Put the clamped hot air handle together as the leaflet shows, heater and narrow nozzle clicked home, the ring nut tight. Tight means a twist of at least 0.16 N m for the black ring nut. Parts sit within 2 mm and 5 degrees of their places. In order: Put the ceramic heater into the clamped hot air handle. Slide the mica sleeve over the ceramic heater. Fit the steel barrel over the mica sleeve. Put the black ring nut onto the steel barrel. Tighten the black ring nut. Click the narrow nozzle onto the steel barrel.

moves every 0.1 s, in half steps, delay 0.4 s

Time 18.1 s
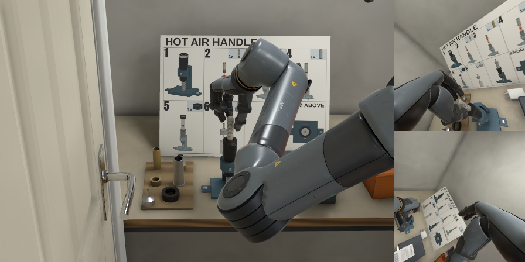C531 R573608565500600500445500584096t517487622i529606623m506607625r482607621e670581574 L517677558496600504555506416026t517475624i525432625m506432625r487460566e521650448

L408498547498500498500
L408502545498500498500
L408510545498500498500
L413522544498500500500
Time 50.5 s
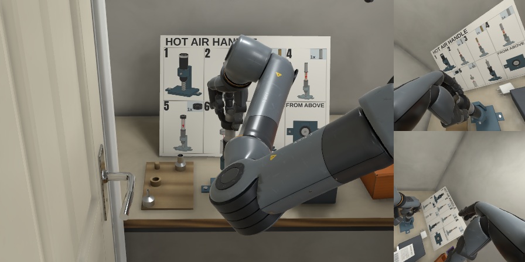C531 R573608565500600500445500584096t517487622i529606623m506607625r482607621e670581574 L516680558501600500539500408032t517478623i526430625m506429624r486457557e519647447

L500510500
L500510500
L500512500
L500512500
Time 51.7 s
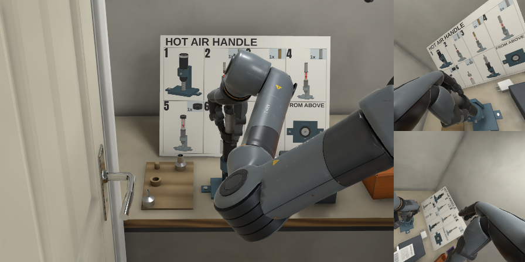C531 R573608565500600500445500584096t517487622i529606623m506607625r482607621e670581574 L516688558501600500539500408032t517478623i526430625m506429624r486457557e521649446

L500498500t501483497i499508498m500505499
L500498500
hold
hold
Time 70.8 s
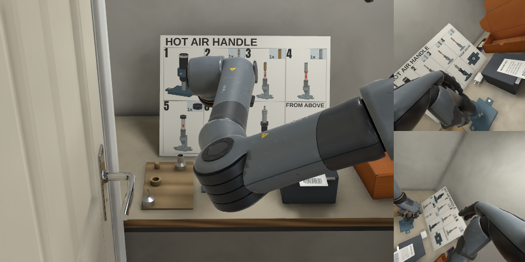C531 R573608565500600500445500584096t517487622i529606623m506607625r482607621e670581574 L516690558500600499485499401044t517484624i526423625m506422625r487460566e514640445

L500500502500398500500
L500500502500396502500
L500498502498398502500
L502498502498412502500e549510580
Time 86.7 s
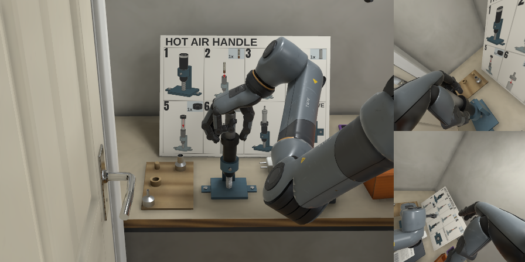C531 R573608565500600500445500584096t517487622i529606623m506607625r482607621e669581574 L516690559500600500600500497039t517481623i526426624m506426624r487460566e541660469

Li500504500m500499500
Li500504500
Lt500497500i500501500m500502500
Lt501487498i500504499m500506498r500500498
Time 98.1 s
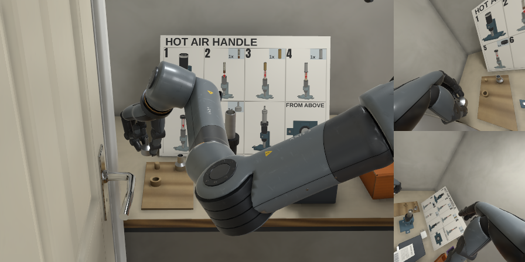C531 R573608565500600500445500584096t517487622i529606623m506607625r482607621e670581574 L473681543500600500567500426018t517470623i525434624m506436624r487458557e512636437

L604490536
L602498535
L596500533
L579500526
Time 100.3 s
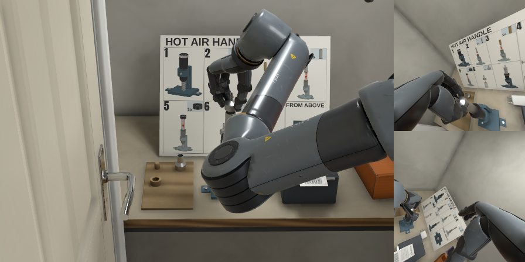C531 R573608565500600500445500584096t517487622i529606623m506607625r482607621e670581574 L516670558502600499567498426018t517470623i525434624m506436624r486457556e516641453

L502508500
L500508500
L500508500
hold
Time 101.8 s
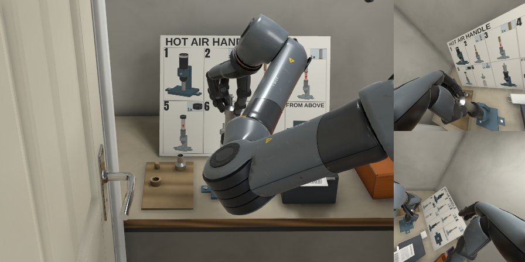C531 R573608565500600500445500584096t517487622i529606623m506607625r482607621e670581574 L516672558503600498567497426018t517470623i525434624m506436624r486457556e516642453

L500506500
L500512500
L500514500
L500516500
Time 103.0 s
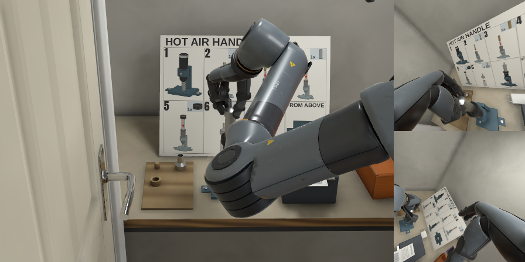C531 R574608565500600500445500584096t517487622i529606623m506607625r482607621e670581574 L516674558502600499567498426017t516469623i525435624m506436624r486457556e517643452

L500510500
L500506500
L500504500
L500500500t507466485i498519493m500516493
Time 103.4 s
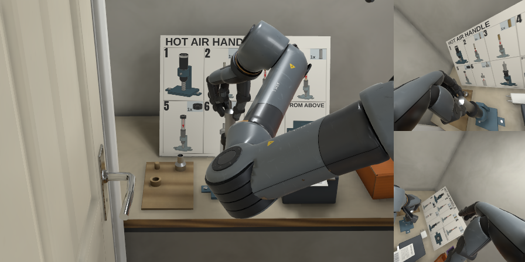C531 R574608565500600500445500584096t517487622i529606623m506607625r482607621e670581574 L516675558502600499567498426017t516469623i525435624m506436624r486457556e517643452

L500498500
hold
L500498500
L500496500
hold
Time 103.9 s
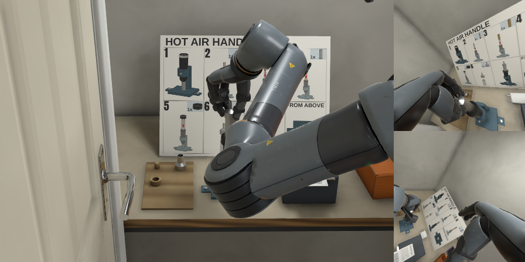C531 R573608565500600500445500584096t517487622i529606623m506607625r482607621e670581574 L516675558502600498567497426017t516469623i525435624m506436624r486457556e517643453

hold
Lt503480494i499511497m500509497
Lt500498500i500501500m500501500
Lt500501500i500499500m500499500
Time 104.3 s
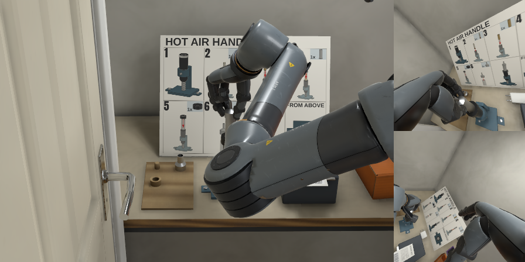C531 R573608565500600500445500584096t517487622i529606623m506607625r482607621e670581574 L516674558503600498567497426017t517469623i525435624m506437624r486457556e517643453

Lt500501500i500498500m500498500
Lt500501499m500498499
Lt500501500i500498500m500498500
Lt500509500i501492500m500492500r500501503
Lt500510500i501491500m500491500r500502506
Lt500507500i501495500r500502508
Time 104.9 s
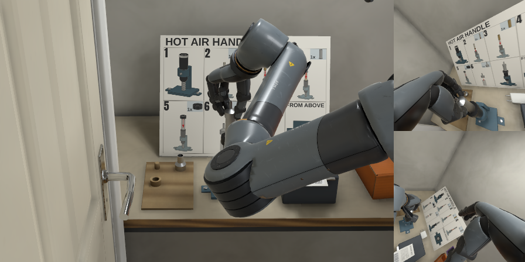C531 R573608565500600500445500584096t517487622i529606623m506607625r482607621e670581574 L516674558503600498567497426022t517472624i525432625m506434624r486457556e517643453

hold
Li500501500r500500504
hold
L500492500r500500502
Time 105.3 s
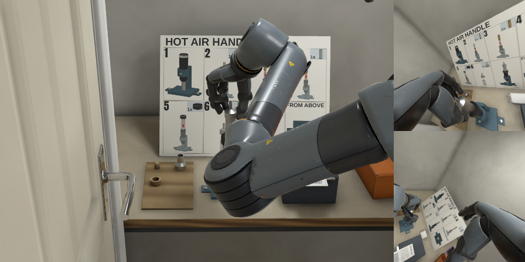C531 R573608565500600500445500584096t517487622i529606623m506607625r482607621e670581574 L516674558503600498567497426040t516481624i526424625m506426624r487460562e517643453

L500474500
L500452500
L500434498
L500426498
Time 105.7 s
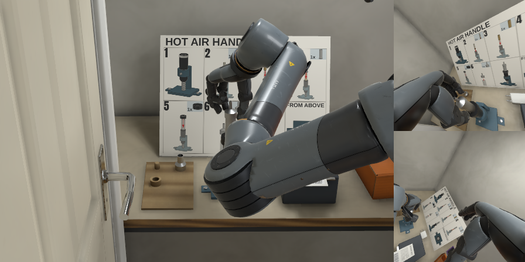C531 R573608565500600500445500584096t517487622i529606623m506607625r482607621e670581574 L516673558503600498567497426040t516482624i526425625m506425624r487460566e517643453

L500422500
L500428500
L500446498e490474515
L500464498
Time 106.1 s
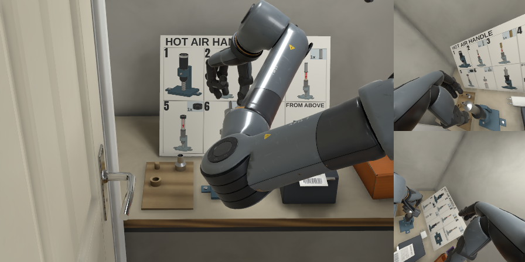C531 R573608565500600500445500584096t517487622i529606623m506607625r482607621e670581574 L516661558503600499567497426040t516482624i526425625m506425624r487460567e515639455

L500484500
hold
hold
hold
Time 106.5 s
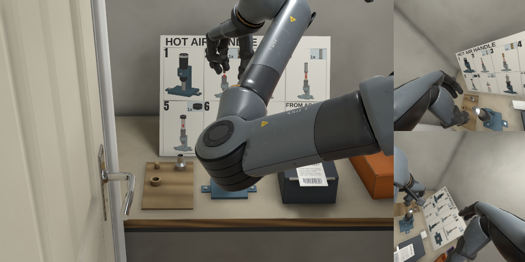C531 R573608565500600500445500584096t517487622i529606623m506607625r482607621e670581574 L516648558503600498567497426040t516482624i526425625m506425624r487460567e513634458

hold
hold
hold
hold
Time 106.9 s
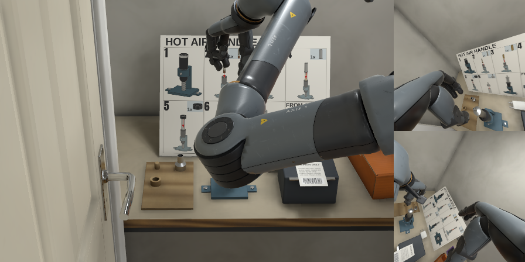C531 R573608565500600500445500584096t517487622i529606623m506607625r482607621e670581574 L516648558503600498567497426040t516482624i526425625m506425624r487460567e513634459

hold
hold
hold
hold
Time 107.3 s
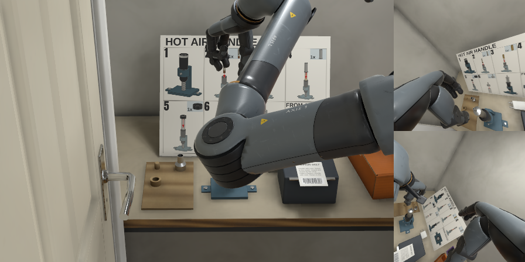C531 R573608565500600500445500584096t517487622i529606623m506607625r482607621e670581574 L516648558503600498567497426040t516482624i526425625m506425624r487460567e513634459

done
